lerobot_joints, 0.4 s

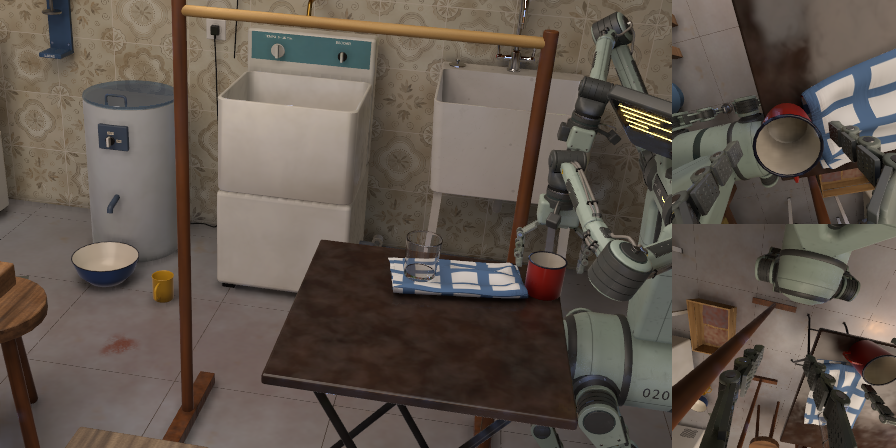R joints 151 30 -108 127 -46 76 -97, 331 -50 942, 14 -2 -99, 0 100 -2, 60. L joints 98 57 -76 135 109 -102 -10, 356 174 842, -1 0 -100, 100 0 -1, 116. Torso joints 220. Camera 584 1843 1664, 13 -90 -42, -98 -17 6
{"right_j1.pos": 151.4, "right_j2.pos": 30.0, "right_j3.pos": -107.7, "right_j4.pos": 126.7, "right_j5.pos": -45.9, "right_j6.pos": 76.4, "right_j7.pos": -96.9, "right_grip.pos": 52, "left_j1.pos": 98.5, "left_j2.pos": 56.9, "left_j3.pos": -76.1, "left_j4.pos": 134.6, "left_j5.pos": 108.7, "left_j6.pos": -101.6, "left_j7.pos": -9.9, "left_grip.pos": 100, "t1.pos": 219.6}

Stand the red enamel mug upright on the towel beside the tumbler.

{"right_j1.pos": 151.4, "right_j2.pos": 30.0, "right_j3.pos": -107.7, "right_j4.pos": 126.7, "right_j5.pos": -45.9, "right_j6.pos": 76.4, "right_j7.pos": -96.9, "right_grip.pos": 52, "left_j1.pos": 96.7, "left_j2.pos": 57.3, "left_j3.pos": -77.1, "left_j4.pos": 135.5, "left_j5.pos": 106.3, "left_j6.pos": -100.4, "left_j7.pos": -10.0, "left_grip.pos": 100, "t1.pos": 219.6}
